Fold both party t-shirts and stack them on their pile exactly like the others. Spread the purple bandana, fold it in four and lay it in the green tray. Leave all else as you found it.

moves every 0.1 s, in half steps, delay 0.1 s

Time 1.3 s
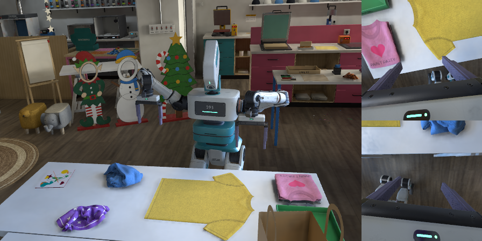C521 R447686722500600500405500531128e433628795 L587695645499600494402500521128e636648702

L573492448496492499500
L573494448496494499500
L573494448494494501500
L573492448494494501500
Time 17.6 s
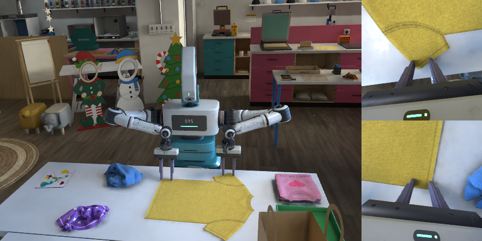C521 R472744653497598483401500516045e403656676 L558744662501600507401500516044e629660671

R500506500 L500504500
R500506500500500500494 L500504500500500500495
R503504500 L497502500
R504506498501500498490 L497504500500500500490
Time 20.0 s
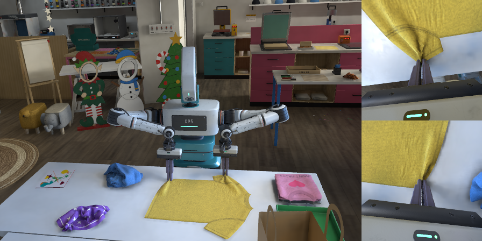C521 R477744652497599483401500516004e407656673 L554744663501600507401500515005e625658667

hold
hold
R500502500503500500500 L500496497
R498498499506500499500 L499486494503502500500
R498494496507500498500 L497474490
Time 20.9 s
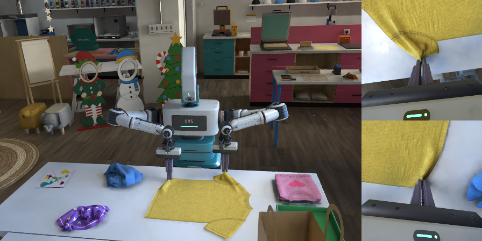C521 R476741651498600492401500516004e406657674 L553736659502600510401500516005e624655667

R499484489512500497500 L496462469
R497486488511500499500 L494466465503500500500
R498488486511500499500 L494468462504500498500e480480490
R498490486511500499500 L494470459504500498500
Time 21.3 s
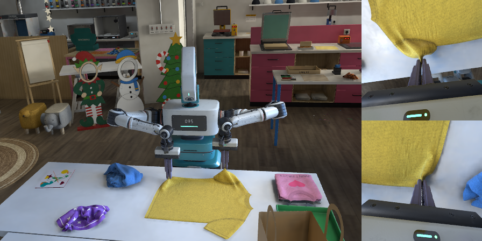C521 R476738648500600502401500516004e406657673 L552727651502599513401500516005e622652666

R497490485511500499500 L493474457503500500500
R498490483511498499500 L495480455503500500500
R499492482511498499500 L496482454503500500500
R498494483511500499500 L491484453503500500500
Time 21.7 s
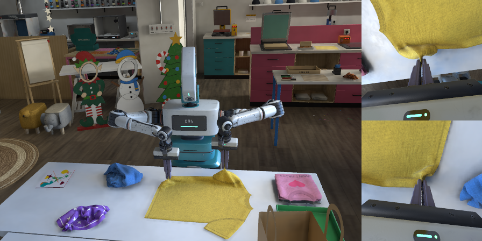C521 R475736645501599511401500515004e408659672 L550722642502599516401500516005e617650663

R498494483510500497500 L491486453503500500500
R498494483510500497500 L493490451503500500500
R496496482511500499500 L494492449503500500500e469494481
R498498480511500499500 L494498449501500498500
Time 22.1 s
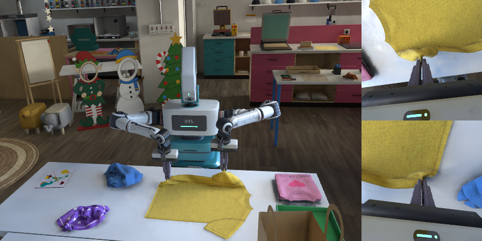C521 R475734641503598519401500515004e410661670 L549719631503598519401499516005e612649658

R498500480511500499500e520504488 L493502451501500498500
R498500480511500499500 L493506451503500500500
R496502482511500499500 L494508449503500500500
R496504482511500499500 L493510451503500500500
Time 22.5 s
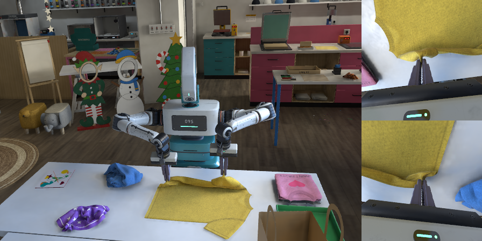C521 R474734636504596528401500515004e414662667 L547719620503598522401500516005e604649653

R498502483511500499500 L493512451503500500500
R498504483511500499500 L494516452501500498500
R498506483511500499500 L495520455501500498500
R498508483511500499500 L493524457503500500500e459514478
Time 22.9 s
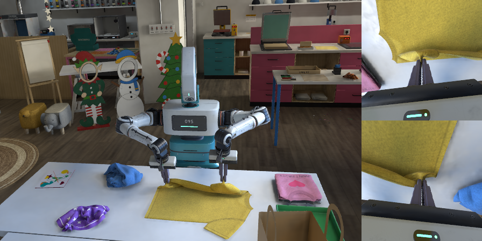C521 R474735633506593537401500515004e419666664 L545722609504597524401500516005e596653648

R498510483511500499500 L494530459503500500500
R498512486511500499500 L494534462503500500500
R497512488511500499500 L496536464504500498500
R499514489514500498500 L495538468
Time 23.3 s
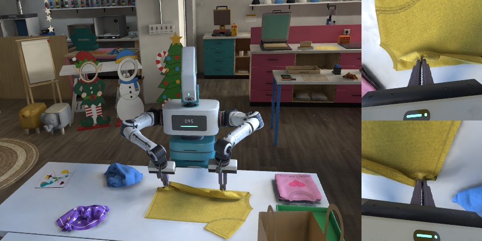C521 R473737629507589545401500515004e425670661 L544729600504596527401500516005e587658643

R497514490514500498500 L495542473501500498500
R499514492511500499500 L498542476503500500500
R499514494508500499500 L499536482503500500500
R500512497507500501500 L499528489
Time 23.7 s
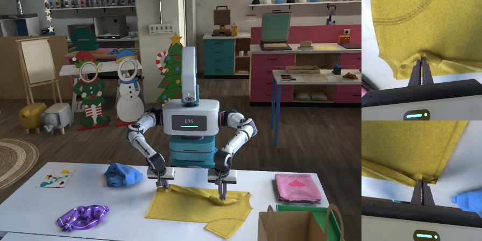C521 R473740627509584554401500516004e433675658 L543738595505595530401500516005e578665639

R500508497506500499500 L498520493501500498500
L499512494
hold
hold
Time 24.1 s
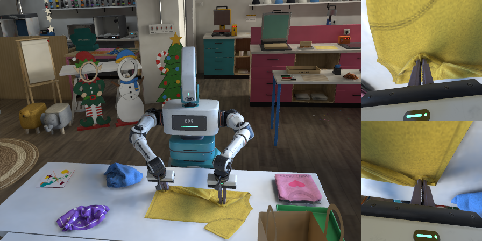C521 R473741627509582557401500516004e437678657 L543741593505595531401500516005e574670638

L502502501
hold
hold
hold
L500494503497500500500
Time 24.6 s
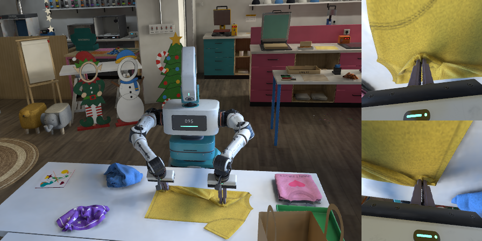C521 R473741627509582557401500516004e437678657 L543741594505595531401500516005e574669638

L501484508
L502476517496500502500
L503470522496500502500e537462514
L505464527494500501500
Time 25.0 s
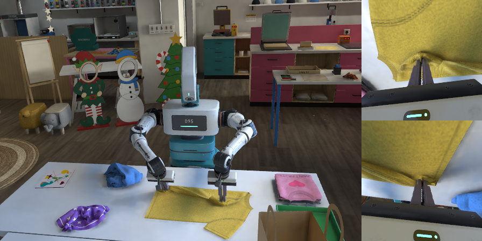C521 R473741627509582557401500516004e437678657 L543738595505596529401500516005e579666639

L504462534494500501500
L506464538494500501500
L506468538494500501500
L505470539493500502500
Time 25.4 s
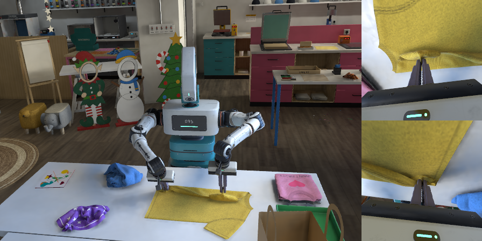C521 R473741627509582557401500516004e437678657 L544731603505597524401501516005e589657644

L504470541493500502500
L505472542494500501500
L505478545494500501500
L505484545493500502500e538480530
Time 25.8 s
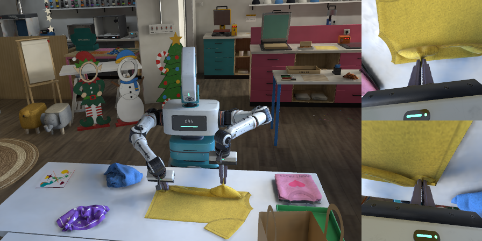C521 R473741627509582557401500516004e437678657 L546724612504598518401501516005e599652649

L506488548493500502500
L505496549492500501500
L506502548489500501500
L506504548490500503500
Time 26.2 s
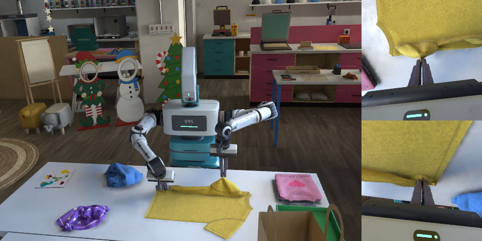C521 R473741627509582557401500516004e437678657 L547722622502599511401500516005e608649656

L506506548492500501500
L504508544492500501500
L503510538493500502500
L503510528496500502500e516498515
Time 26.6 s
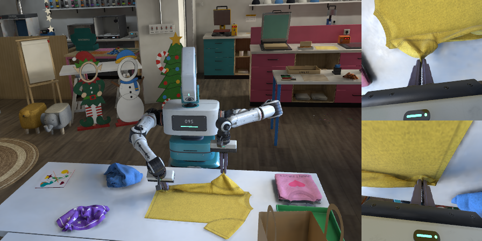C521 R473741627509582557401500516004e437678657 L548723633501600503401500516005e616649662

L502508520497500500500
L501504511
hold
L500500500
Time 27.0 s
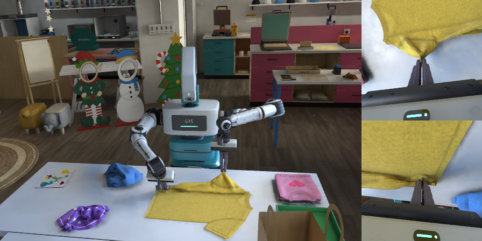C521 R473741627509582557401500516004e437678657 L549725637500600500401500516005e618649664

hold
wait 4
R500498503496498502500 L502502504
R501494506492498501500 L503502510
R501490511486500502500 L503502515
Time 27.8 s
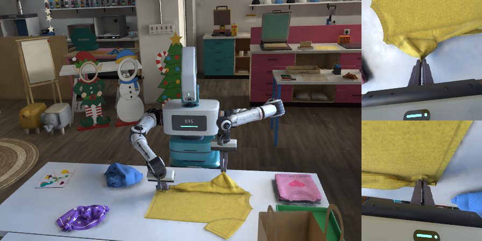C521 R473741627508583556401500515004e436677657 L549725638500600500401500516005e619649664

R502486517483502502500 L505502519
R502484520479500501500e444462520 L507504523
R503486522478500503500e449458523 L506506525
R504488524478500503500 L506506525
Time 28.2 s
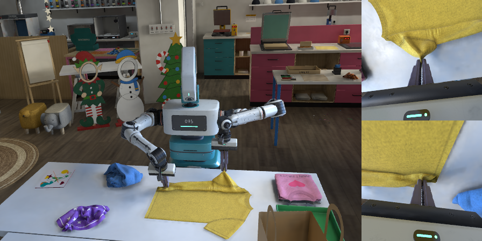C521 R473738630507590544401500515004e424670661 L550725642500600500401500516005e621650666

R504490524478500503500 L506506525
R503494525478500503500 L506508525
R505498527478500503500 L504508524
R505502527476500502500 L506508522
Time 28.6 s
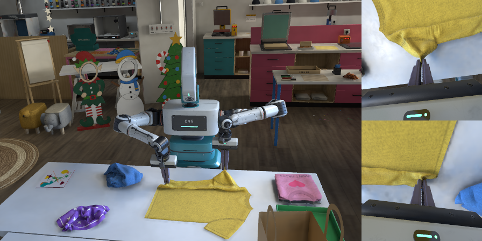C521 R474736636504596527401500515004e415663666 L551727647500600500401500516005e623651668

R503502528475500503500 L506508522
R503502528476500504500 L504510524
R503502528479500504500 L506510522
R503504528480500502500 L505510519e505498507
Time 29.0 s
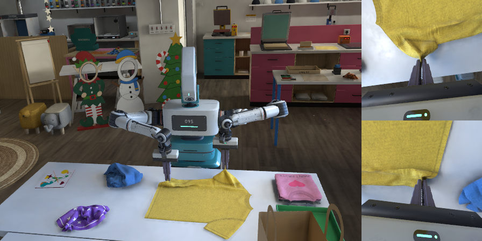C521 R475737642501600508401500515004e409659672 L552729653500600500401500516005e625652669

R503504525480500502500 L504510518
R502504520486500502500 L502508514
R502504514492500501500 L501506508
hold
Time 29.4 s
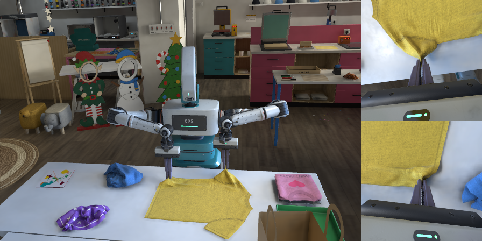C521 R476737647499600493401500515004e406655674 L553731656500600500401500516005e626653671

R500500503 L502500501
hold
hold
hold
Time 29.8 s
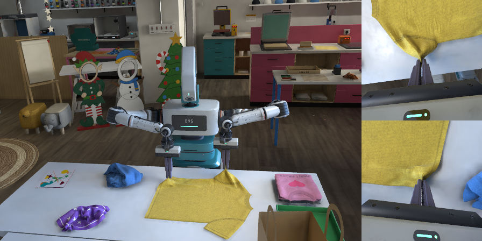C521 R476738648499600492401500515004e406655675 L554731657500600500401500516005e626653671

R500500497 L498494493
R499498494503500500500 L498490486
R498498493508500499500 L498486476503500500500
R499498492508500499500 L497482468
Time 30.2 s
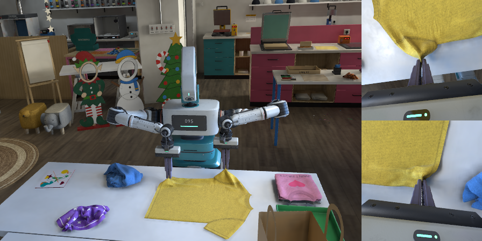C521 R476737647499600494401500515004e406655674 L553730655500600501401500516005e626652670

R500496487510500497500 L498478460503500500500
R500496487511500499500 L498478458504500498500
R498496486511500499500 L496482454504500498500
R497498485512500497500e509502495 L496486454506500499500
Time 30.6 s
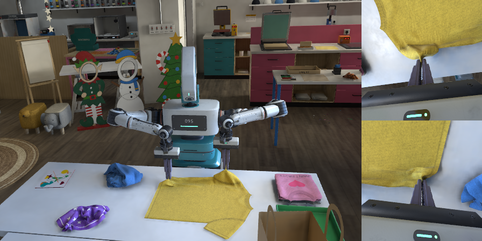C521 R476737645501600502401500516004e407657673 L553725646501600504401500516005e623651668

R497498485514500498500e512504491 L496488454508500499500e475490480
R498498483513500500500 L496490454510500497500
R498498483514500498500 L496492454508500499500
R498498483514500498500 L496494454508500499500
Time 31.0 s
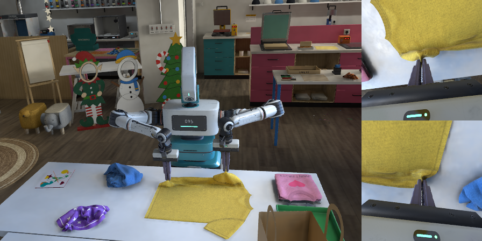C521 R475736641502599513401500516004e409658671 L551722635502599511401500516005e618649663

R496498482514500498500 L497494452510500497500
R496500482514500498500 L496496454510500497500
R496500482514500498500 L496504454511500499500
R498502483514500498500 L497510455511500499500e458506470
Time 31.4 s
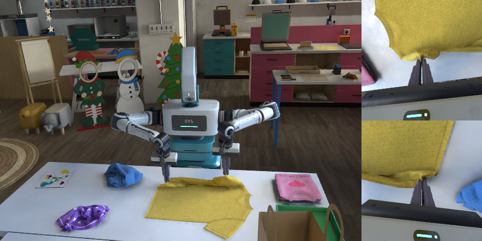C521 R474736637504597524401500516004e413661668 L551721625503598519401500516005e610650657

R498504483515500497500 L498516458512500497500e455508470
R496506482515500497500 L496520459512500497500
R496506482514500498500 L496524459512500497500
R498508483514500498500 L496528459511500499500
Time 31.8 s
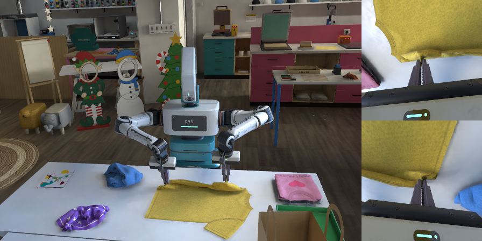C521 R473737633506593535401500516004e418665665 L550725616505595529401500516005e600653650

R498508483516500500500 L497530462511500499500
R497508485517500498500 L497530465512500497500
R497508485515498497500 L497532468512500497500
R497510485514498498500 L496536469510500497500
